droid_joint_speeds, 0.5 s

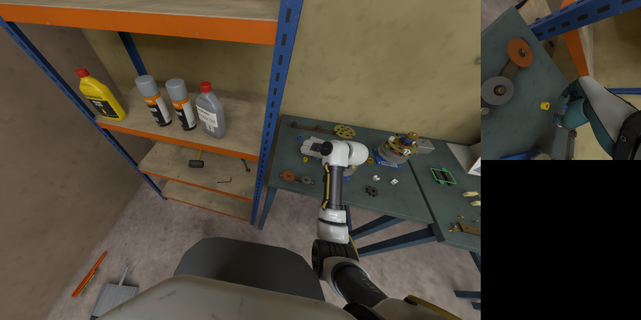R joints 23 7 102 30 -79 -72, 578 -214 50, 51 -20 -84, 39 92 2, 17, tips 15 24 125, 15 69 125, 7 43 74, -10 40 66, -21 39 60. Torso joints 360. Base. Head 9 51. Camera 81 9 604, 60 10 -79, 15 -99 -1

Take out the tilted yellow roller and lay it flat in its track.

[-0.01, -0.01, -0.03, -0.01, 0.03, -0.04, 0.82, 0.000, 0.000, 0.000, 0.000, 0.000, 0.000, 0.000, 0.000, 0.000, 0.000, 0.000, 0.000, 0.000, 0.000, 0.000, 0.000, 0.000, 0.000, 0.000, 0.00, 0.00]
